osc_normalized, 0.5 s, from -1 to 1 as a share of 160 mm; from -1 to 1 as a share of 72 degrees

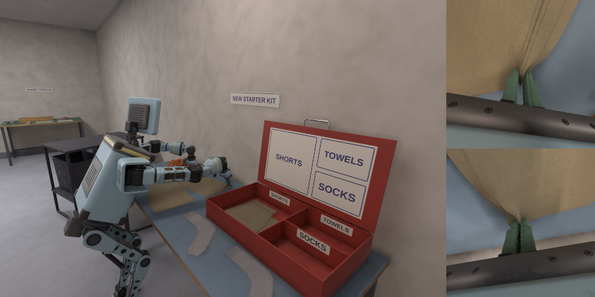R 766 -191 849, 39 0 -92, -1 100 -1, 3. L 650 179 841, 1 -1 -100, 1 100 -1, 10. Base. Camera -247 -1450 1561, 58 77 -26, 80 -60 1

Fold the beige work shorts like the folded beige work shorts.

[-0.086, 0.001, 0.270, 0.001, -0.019, 0.001, 1.00, -0.046, -0.001, 0.184, 0.000, 0.000, 0.000, 0.90, 0.000, 0.000, 0.000]
